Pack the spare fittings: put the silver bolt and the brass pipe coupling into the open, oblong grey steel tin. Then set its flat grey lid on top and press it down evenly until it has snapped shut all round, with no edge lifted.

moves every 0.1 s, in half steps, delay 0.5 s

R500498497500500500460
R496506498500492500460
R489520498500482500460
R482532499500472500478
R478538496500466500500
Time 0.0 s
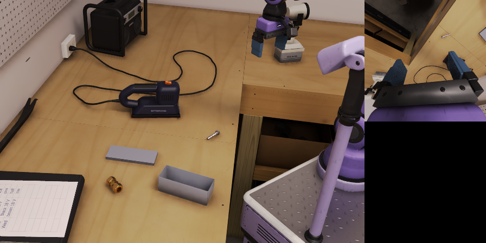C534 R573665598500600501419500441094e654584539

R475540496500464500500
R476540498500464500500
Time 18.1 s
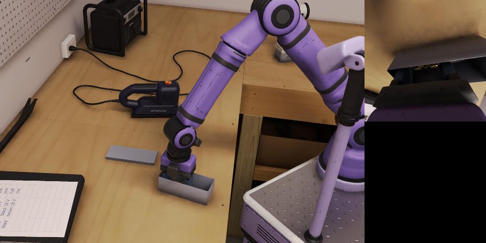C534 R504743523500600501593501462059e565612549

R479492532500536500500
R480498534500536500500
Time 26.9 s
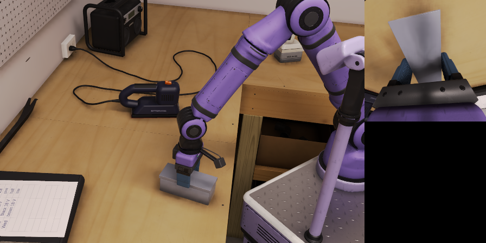C534 R511737522499600501463501407065e576605532

R502516499
R502520499
hold
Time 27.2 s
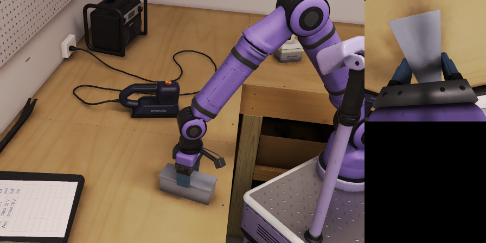C534 R511737521499600501463500407065e576605532

hold
R502512499
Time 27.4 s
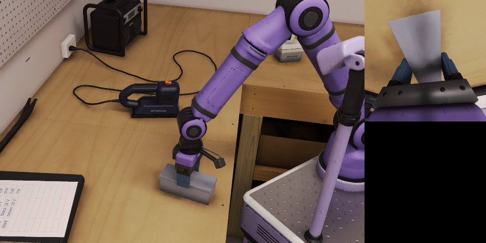C534 R511737521499600500463500407065e576605532

R502506499
R502498499
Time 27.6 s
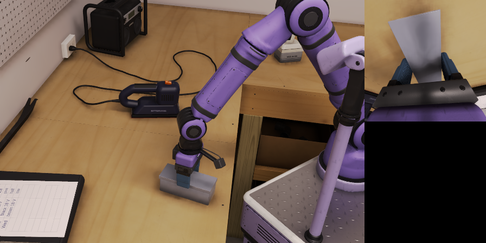C534 R511738521499600500463500407065e576605532

R502494499
R502492499
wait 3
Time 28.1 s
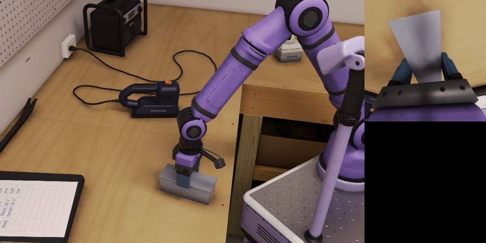C534 R511738521499600501463500407065e576605532

R504498499
R504502499500500500521
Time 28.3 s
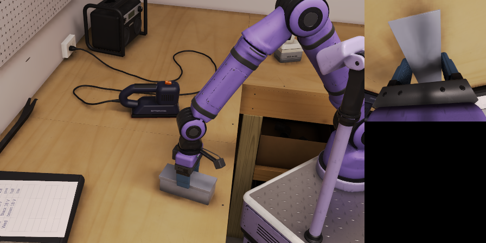C534 R511737521499600501463501407065e576605532

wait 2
R502498499
R502496499
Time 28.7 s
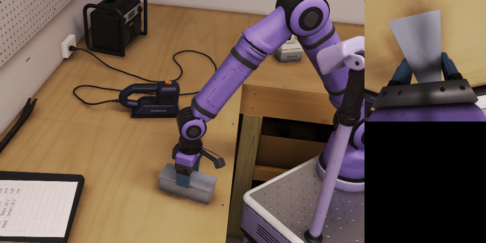C534 R511737521499600501463501407065e576605532

R502478499
R502454499
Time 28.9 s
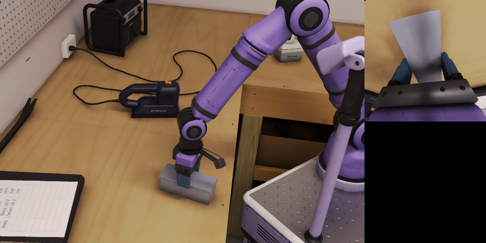C534 R511738521500600501463501407085e576605532

R503428500
R504410499
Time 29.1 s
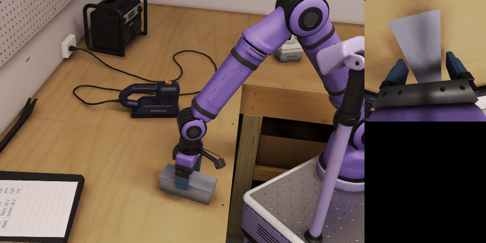C534 R511738521500600501463501407086e576605532

R504408499
R502418499
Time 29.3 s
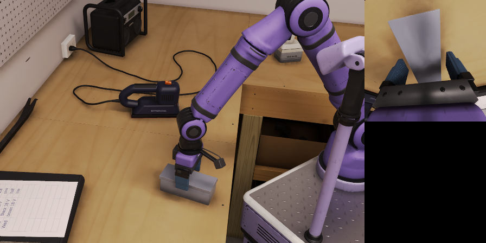C534 R511736521500600501463501407086e577605532

R502444499
R502468499
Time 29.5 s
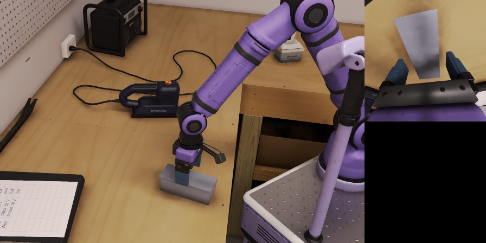C534 R511728522499600501463501407086e581601533

R502484499
hold
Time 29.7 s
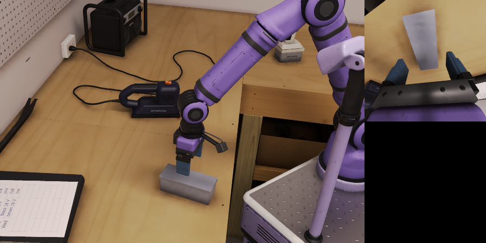C534 R511716521499600501463501407086e588597535

hold
hold
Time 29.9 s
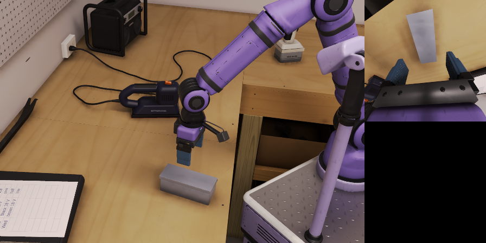C534 R511712521499600501463501407086e591595536

hold
hold
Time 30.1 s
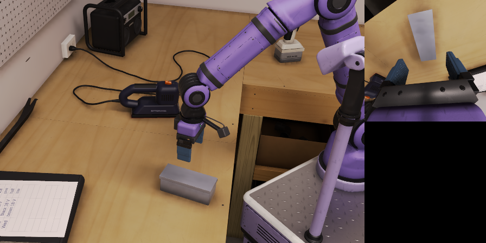C534 R511710521499600501463501407086e592595536

hold
hold
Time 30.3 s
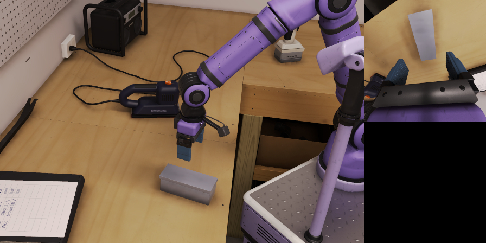C534 R511710521500600501463501407086e592595536

hold
hold
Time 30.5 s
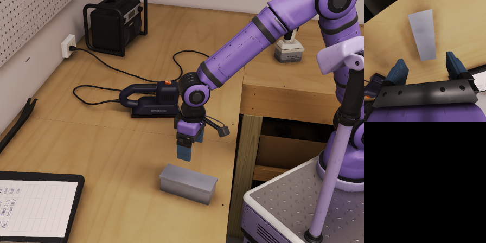C534 R511710521500600501463501407086e592595536

hold
hold
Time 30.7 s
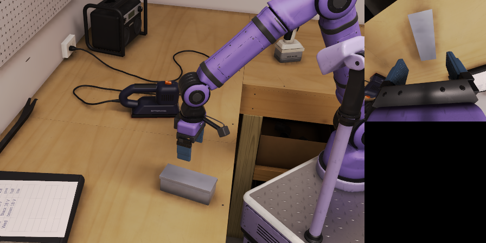C534 R511710521500600501463501407086e592595536

hold
hold
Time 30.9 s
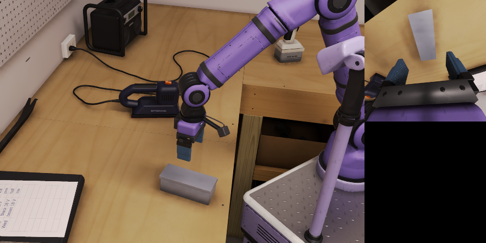C534 R511710521500600501463501407086e592595536

done
